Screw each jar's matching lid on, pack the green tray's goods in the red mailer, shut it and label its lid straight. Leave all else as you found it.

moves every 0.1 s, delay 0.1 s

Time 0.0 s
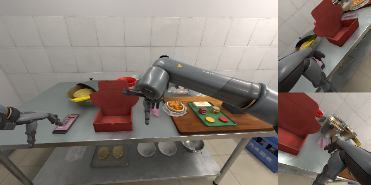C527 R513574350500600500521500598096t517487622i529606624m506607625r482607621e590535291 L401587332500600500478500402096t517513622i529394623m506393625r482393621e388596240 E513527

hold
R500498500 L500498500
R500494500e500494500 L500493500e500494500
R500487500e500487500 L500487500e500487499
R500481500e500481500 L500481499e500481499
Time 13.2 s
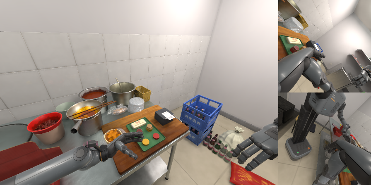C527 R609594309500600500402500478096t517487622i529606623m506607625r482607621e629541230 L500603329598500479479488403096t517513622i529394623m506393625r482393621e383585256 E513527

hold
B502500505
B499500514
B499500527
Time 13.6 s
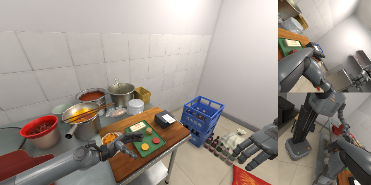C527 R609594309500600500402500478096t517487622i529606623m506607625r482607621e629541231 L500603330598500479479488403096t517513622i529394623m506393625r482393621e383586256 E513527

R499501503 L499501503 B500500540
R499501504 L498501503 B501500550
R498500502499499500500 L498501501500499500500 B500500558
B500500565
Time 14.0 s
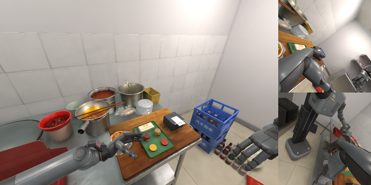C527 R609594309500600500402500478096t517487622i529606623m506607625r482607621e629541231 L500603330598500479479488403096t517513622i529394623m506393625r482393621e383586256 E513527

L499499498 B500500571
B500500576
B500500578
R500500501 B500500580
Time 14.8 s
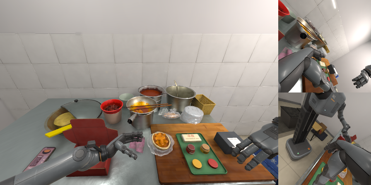C527 R609594310500600500403500477096t517487622i529606623m506607625r482607621e630542232 L500603330598500480480488403096t517513622i529394623m506393625r482393621e383585256 E513527

B500500559
B500500549
B500500539
R501500499 B500500529
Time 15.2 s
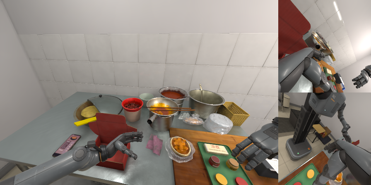C527 R609594310500600499403500477096t517487622i529606623m506607625r482607621e630542232 L500603330598500480480488403096t517513622i529394623m506393625r482393621e383585256 E513527

B500500518
R502500498 L502500500
hold
hold
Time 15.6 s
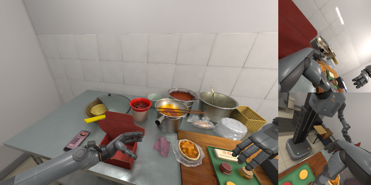C527 R609594309500600499403500477096t517487622i529606623m506607625r482607621e630541232 L500603330598500480480488403096t517513622i529394623m506393625r482393621e383585256 E513527

hold
hold
hold
E490509
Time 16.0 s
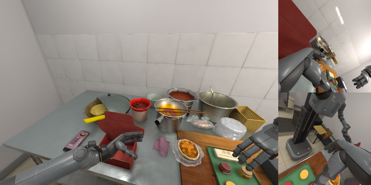C527 R609594309500600500403500477096t517487622i529606623m506607625r482607621e630541232 L500603330598500480480488403096t517513622i529394623m506393625r482393621e383585256 E513527

E466531
E438556
E423569
E430563
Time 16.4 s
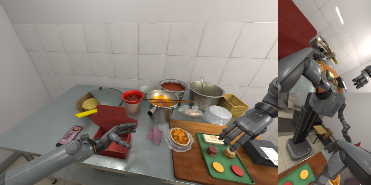C533 R599592322500600500406500466096t517487622i529606623m506607625r482607621e629539247 L489601330600500491491488401096t517513622i529394623m506393625r482393621e381583244 E506533

E455541
hold
hold
hold
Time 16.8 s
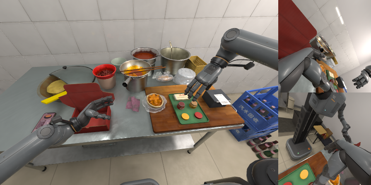C545 R575588345500600500417500445096t517487622i529606623m506607625r482607621e621535279 L465597327599500515515488402096t517513622i529394623m506393625r482393621e381579217 E493546

hold
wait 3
Rr500497501
Rr502477499
Rr505443481
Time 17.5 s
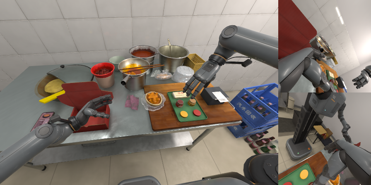C546 R574588346500600500417500444096t517487622i529606623m506607625r482605622e621535280 L465597326599500516515488402096t517513622i529394623m506393625r482393621e381579216 E492546

Rr504440456
Rr502462451
hold
Rr500498488
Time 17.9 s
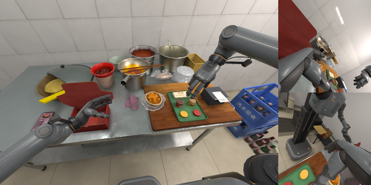C546 R574588346500600500417500444096t517487622i529606623m506607625r487540576e621535280 L465597326599500516515488402096t517513622i529394623m506393625r482393621e381579216 E492546

Rr500500494
hold
Lm500510501r500504501
Lm500534493r502523500
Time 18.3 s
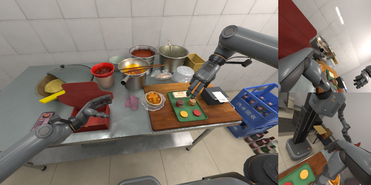C546 R574588346500600500417500444096t517487622i529606623m506607625r487540567e621535280 L465597326599500516515488402096t517513622i529394623m506393625r482393621e381579216 E492546

Li500501500m500555472r505557482
Lm500549458r504559456
Lm500527463r502539451
hold
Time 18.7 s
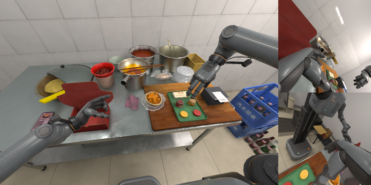C546 R574588346500600500417500444096t517487622i529606623m506607625r487540567e621535280 L465597326599500516515488402073t517513622i529395624m506452591r487456591e381579216 E492546

Lm500503492
Lm500501494r500500494
R500504500500499500500t500504501i500497501m500496500 Lm500500496
R501515500500496500500t500509502i499491501m500491500 Lr500499497
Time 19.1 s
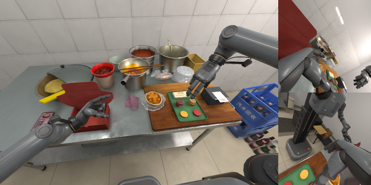C546 R574588346500600500417500444096t517487622i529606624m506607625r487540567e621535280 L465597326599500516515488402071t517513622i529395624m506457576r487460569e381579216 E492546

R501528501500492500500t500511501i499489501m500488500
R501538502500489500500t500512501i499488500m500488500
R502544502500487500500t500512500i499489500m500488500
R502545501500487500500t500505500i500498500m500497500
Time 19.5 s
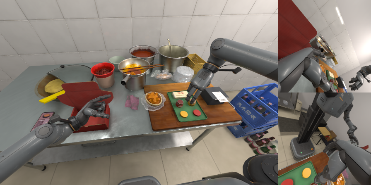C546 R574601346500600500425500434075t517501624i528592625m506593625r487540567e620540283 L465597326599500516515488402071t517513622i529395623m506456575r487460567e381579216 E492546

R502545501500487500500t499500500i500499500m500499500
R501545501501487500500t500503500i500497500m500497500
R502543501501488500500t500512500i500494500m500494500r500500499e493518511
R502535501501490500500t500499500i500500499m500499500
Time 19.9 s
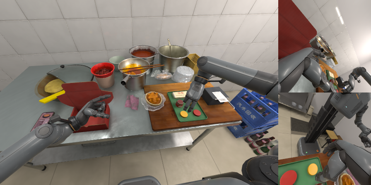C546 R575621347500600500440500420066t517505624i527587625m506588625r487540567e617550289 L465597326599500516515488402071t517513622i529395623m506456575r487460567e381579216 E492546

R501524501500493500500t500501500i500499500m500499500r500501500
R500513499500496499500t500497500r500500501
hold
hold
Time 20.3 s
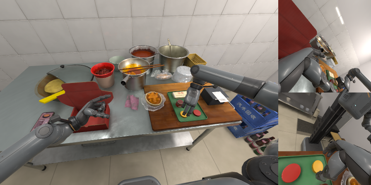C546 R575630347500600500447500415062t517508624i527586625m506586625r487540567e615555292 L465597326599500516515488402071t517513622i529395623m506456575r487460567e381579216 E492546

R500499500
Ri500501500
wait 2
R500499501
hold
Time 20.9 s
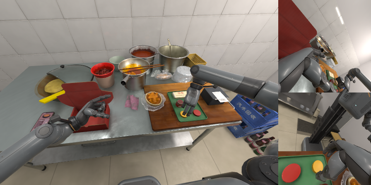C546 R576630347500600500447500415062t517508624i527586625m506586625r487540567e615555292 L465597326599500516515488402071t517513622i529395623m506456575r487460567e381579216 E492546

hold
R498511500
R496522501500501501500
R496525501
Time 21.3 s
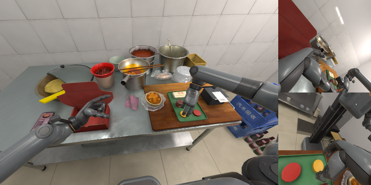C546 R575633347500600500447500415062t517508624i527586625m506586625r487540567e615556293 L465597326599500516515488402071t517513622i529395623m506456575r487460567e381579217 E492546

R499520501
R500512500
hold
hold
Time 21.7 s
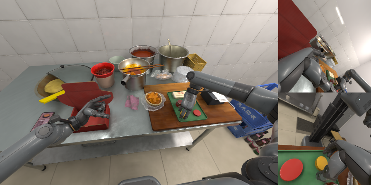C546 R574640347499600500446499416062t517508624i527586625m506586625r487540567e613560294 L465597326599500516515488402071t517513622i529395623m506456575r487460567e381579216 E492546

hold
R500500500
R500502500
R500504500
R500505500
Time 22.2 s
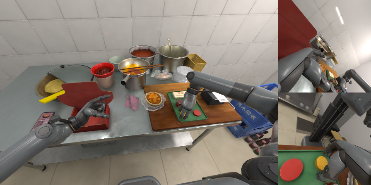C546 R574641347500600500446500416062t517508624i527586625m506586625r487540567e613561294 L465597326599500516515488402071t517513622i529395623m506456575r487460567e381579216 E492546

R500506500
R500506500
R500505500
R500505500
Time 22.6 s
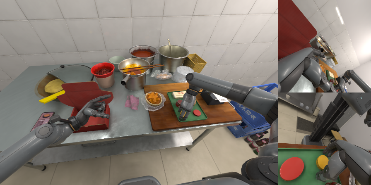C546 R574643347500600500446500416062t517508624i527586625m506586625r487540567e612562294 L465597326599500516515488402071t517513622i529395623m506456575r487460567e381579216 E492546

R500500500
hold
hold
hold
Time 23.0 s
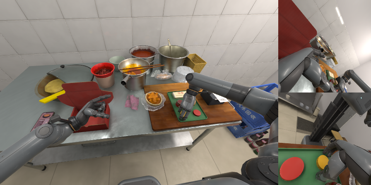C546 R574643348500600500446500416062t517507624i527586625m506586625r487540567e612562294 L465597326599500516515488402071t517513622i529395623m506456575r487460567e381579216 E492546

hold
hold
R500499500t500504500i500495500m500495500
Rt500509500i499490500m500490500
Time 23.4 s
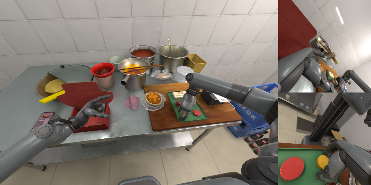C546 R574643348499600500446500416062t517508624i527586625m506586625r487540567e612562294 L465597326599500516515488402071t517513622i529395623m506456575r487460567e381579216 E492546

R500499500t500511500i499488500m500488500
Rt500510500i499489500m500489500
Rt500508500i499495500m500495500
Rt500503499i500498499m500498499r500500499
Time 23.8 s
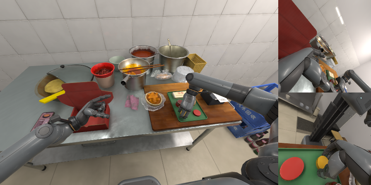C546 R574643348500600500446500416042t517516624i526574625m506574625r487540567e612562294 L465597326599500516515488402071t517513622i529395623m506456575r487460567e381579216 E492546

Rt501515497i500494498m500494497r500500497
Rt502525494i499488497m500489496
Rt502528493i499487497m500487496r500500497
Rt503529492i499485497m500485496r500500497
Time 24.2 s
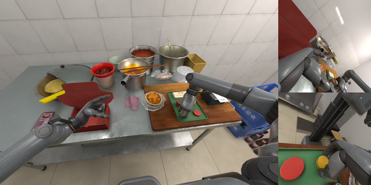C546 R574643348500600500446500416039t517518623i526574624m506574624r487540564e612562294 L465597326599500516515488402071t517513622i529395623m506456575r487460567e381579216 E492546

Rr500500497
Ri499485497r500500497
Rt503528493r500500497
Rt503526493
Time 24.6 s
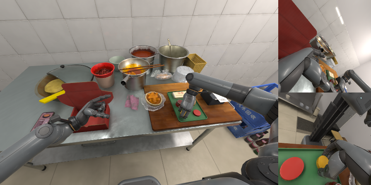C546 R574643348500600500446500416038t516519623i526573624m506574624r487540561e612562294 L465597326599500516515488402071t517513622i529395623m506456575r487460567e381579216 E492546

Rt503525494i499486498m500486496r500501497
R500500499t503524494i499487497m500487496
Rt503523495i499488498m500488497
Rt502521496i499489498r500501499
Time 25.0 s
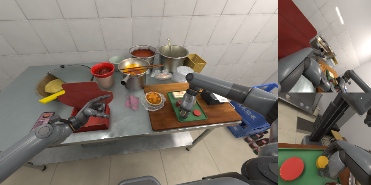C546 R574643347500600500446500416039t517518624i526573625m506573624r487541558e612562294 L465597326599500516515488402071t517513622i529395623m506456575r487460567e381579216 E492546

Rm500489497
Rt502520496i499490498m500490497r500501499
R500493500t502519496
R500481500
R504471504t502521496
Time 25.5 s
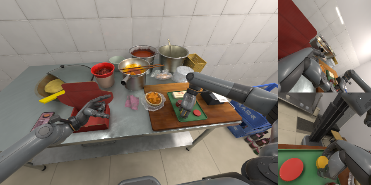C546 R574641347500600500446500416039t517517624i526573625m506573625r486542556e613561294 L465597326599500516515488402071t517513622i529395623m506456575r487460567e381579216 E492546

R510467511t502522495i499489498m500489497
R518473519500501500500t502523495
R525486528
R529495533500501500500
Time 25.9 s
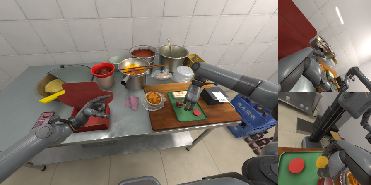C546 R580628354499600500446500416039t517517624i526573625m506573625r486542556e613557295 L465597327599500516515488402071t517513622i529395623m506456575r487460567e381579217 E492546

R530498534500501499500
R527499530500501499500
R522499524
R514499516501501499500
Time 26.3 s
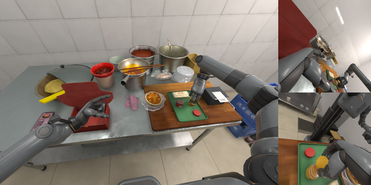C546 R592627367499600500444499417039t517517624i526573625m506573625r486542556e604560304 L465597326599500516515488402071t517513622i529395623m506456575r487460567e381579216 E492546

R506500507
hold
R500500500
hold
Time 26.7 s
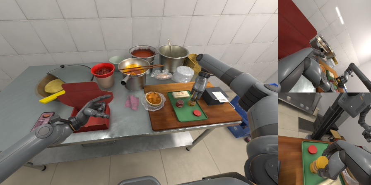C546 R594627370500600500444500417039t517517624i526573625m506573625r486542556e599561308 L465597326599500516515488402071t517513622i529395623m506456575r487460567e381579216 E492546

R500504500
R500511500
R501514499
R501512499
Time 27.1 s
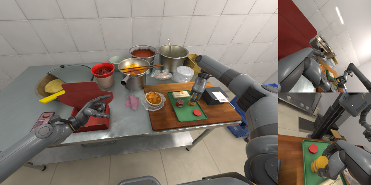C546 R594630370500600500444501417039t517517624i526573625m506573625r486542556e599562308 L465597326599500516515488402071t517513622i529395623m506456575r487460567e381579216 E492546

R500510499
R499508500
R500506500
R500506500
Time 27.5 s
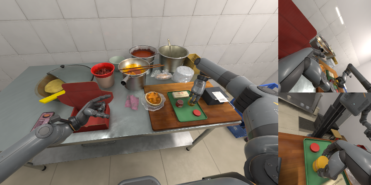C546 R594633370500600501444501417039t517517624i526573625m506573624r486542556e597564309 L465597327599500516515488402071t517513622i529395623m506456575r487460567e381579217 E492546

hold
hold
R500502500
R500498500e502495502
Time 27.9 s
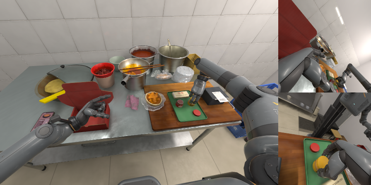C546 R594633370500600501444501417039t517517624i526572625m506573624r486542556e597564309 L465597327599500516515488402071t517513622i529395623m506456575r487460567e381579217 E492546

R499498500
hold
R499501499
R499503500
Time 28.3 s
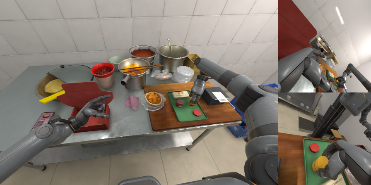C546 R594633370500600501444501417039t517517624i526573625m506573624r486542556e598562308 L465597326599500516515488402071t517513622i529395623m506456575r487460567e381579216 E492546

R499505500
R500506500
hold
hold
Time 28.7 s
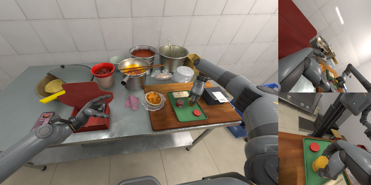C546 R594635370500600501444500417039t517517623i526573625m506573625r486542556e597563308 L465597326599500516515488402071t517513622i529395623m506456575r487460567e381579216 E492546

hold
hold
R501502501
R501502501500503500500
R500502500500521500500
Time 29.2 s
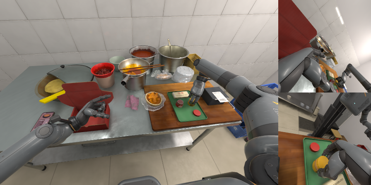C546 R594635370500600501444501417039t516518623i526573625m506573625r486542556e597563309 L465597326599500516515488402071t517513622i529395623m506456575r487460567e381579216 E492546

R501502501500541500500
R501502501500550501500
R501502501500552501500
R502502502500552501500
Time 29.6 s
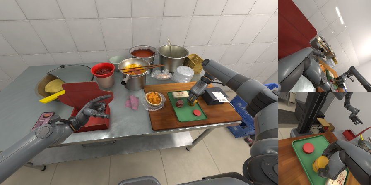C546 R594635370501600500412501453039t516518623i526573625m506573625r486542556e606563301 L465597327599500515515488402071t517513622i529395623m506456575r487460567e382579217 E492546

R502501502500552501500
R502502501500552501500
R501502501500552501500
R501502500501552500500
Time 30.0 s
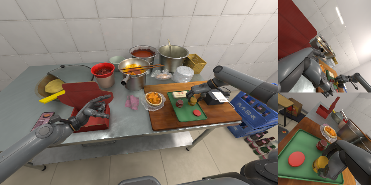C546 R594635370500600500404500528039t516518623i526573625m506573625r486542556e620557284 L465597326599500515515488402071t517513622i529395623m506456575r487460567e381579216 E492546

R503503500502549498500
R503508494504538496500
R501514485501530494500
R505510487498532490500
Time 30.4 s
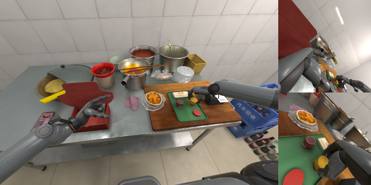C546 R595636370505600502443501582039t517518623i526573625m506574625r486542556e625544274 L465597327599500515515488402071t517513622i529395623m506456575r487460567e382579217 E492546

R505499499502545490500
R500497506505567502500t503523495i499487497m500487496
R497499509509581514500t502524494i499486497m500487496
R497502507509574512500i499487497
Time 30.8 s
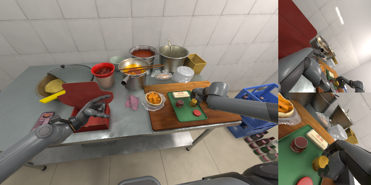C546 R596635369511599497505503600039t516518623i526573625m506574625r486542556e626548272 L465597327599500516515488402071t517513622i529395623m506456575r487460567e381579217 E492546

R499503502504560504500
R499503500501553500500
R499503500500552500500
R498503500500552501500
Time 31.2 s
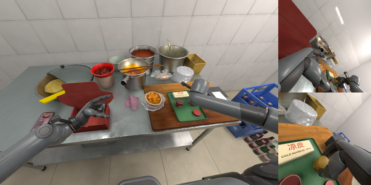C546 R595636371500600502585499553038t515518623i526573625m506574624r486542556e620566280 L465597327599500516515488402071t517513622i529395623m506456575r487460567e381579217 E492546

R498503499500552501500
R497503499499552500500
R497503498499548500500
R497503498499530500500
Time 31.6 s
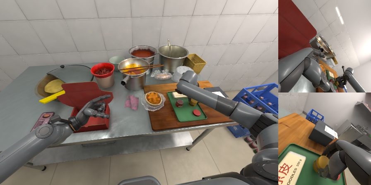C546 R595636371500600502598500480038t515519623i526573625m506574624r486542556e607579292 L465597327599500516515488402071t517513622i529395623m506456575r487460567e381579217 E492546

R498503499499511500500
hold
hold
R498488500499484501500e516482494 L502502502t500497501i499508502
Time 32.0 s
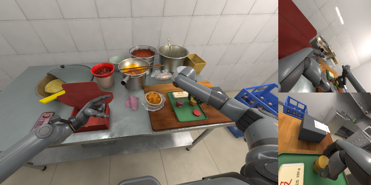C546 R595636370501600501589500455038t516519623i526573625m506574624r486542556e603580297 L465597327599500516515488402071t517513622i529395623m506456575r487460567e381579217 E492546

R498472500499466501500e529470485 L505504503t500492502i499510502
R497463498499454500500e533465477 L507504503t500488502
R491464496499448500500e532464471 L509504502t500492501i500505500
R483474495500446500500e528464470 L510505504t500496500i500503500
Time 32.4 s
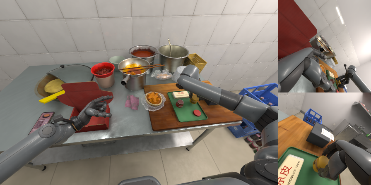C546 R594626370500600500600500495039t516519623i526573625m506574624r486542556e612570291 L466598327599500515515488402059t517505624i528404625m506456575r487460567e381579218 E492546

R477486494500446500500 L510507506
R473494493499446500500 L511508507t500490501i499510501m500500498r500500498
R471495493499445500500 L512508507t500499500i500501500m500500499r500500499
R471496492500445501500 L512508506500501500500t500492500i500507500m500500498r500500498
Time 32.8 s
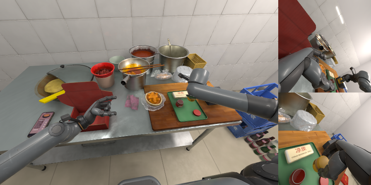C546 R585619367501600499572500569039t516519623i526573625m506574624r486542556e623555279 L471601330599500516515488402051t517500624i528409626m506456575r487460567e380579226 E492546

R471496492500445501500 L512508505t500504499i501495499m500500501r500500501
R471496493500446501500t503523495 L512509505
R472496494500447501500 L512509506
R475496495500452501500e497482501 L511508506
